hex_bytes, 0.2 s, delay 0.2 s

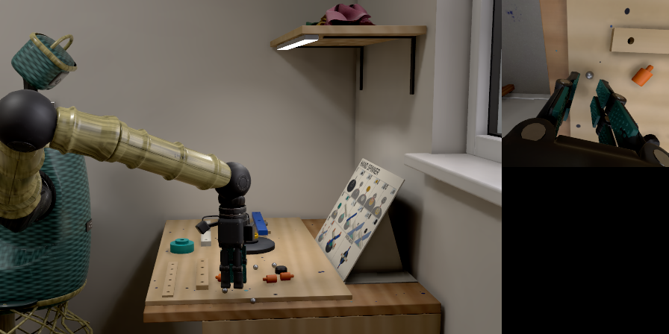R -42 468 1455, 1 100 0, 18 0 98, 30. Camera 519, 0 14 99, 100 1 0

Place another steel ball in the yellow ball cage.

80480482D802807800BB7
